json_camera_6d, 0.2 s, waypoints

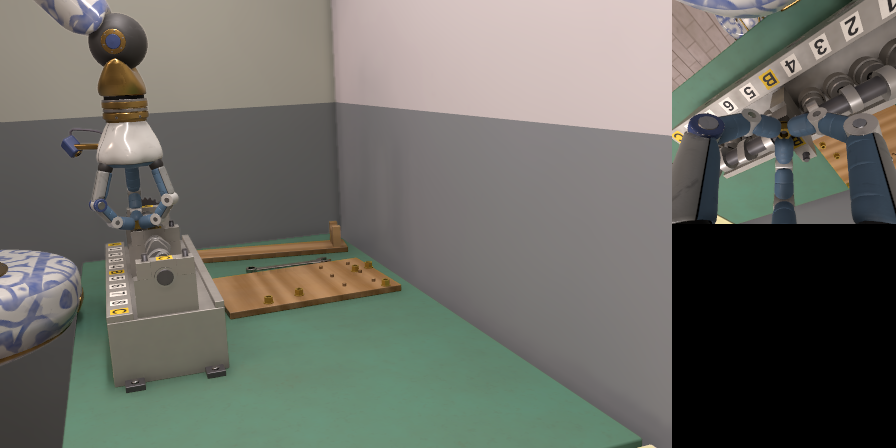R -278 5 965, 4 97 22, 69 -18 70, 9, tips 0 -12 132, 11 6 133, -10 6 132. Base. Camera 353, -4 -97 -22
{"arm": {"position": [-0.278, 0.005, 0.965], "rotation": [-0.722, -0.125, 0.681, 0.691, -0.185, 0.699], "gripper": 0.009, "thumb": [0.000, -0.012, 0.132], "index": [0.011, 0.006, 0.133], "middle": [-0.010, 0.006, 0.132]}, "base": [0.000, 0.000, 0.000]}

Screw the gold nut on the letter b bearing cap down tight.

{"arm": {"position": [-0.278, 0.006, 0.965], "rotation": [-0.350, -0.195, 0.916, 0.936, -0.114, 0.333], "gripper": 0.000, "thumb": [0.000, -0.008, 0.130], "index": [0.005, 0.003, 0.129], "middle": [-0.006, 0.003, 0.128]}, "base": [0.000, 0.000, 0.000]}
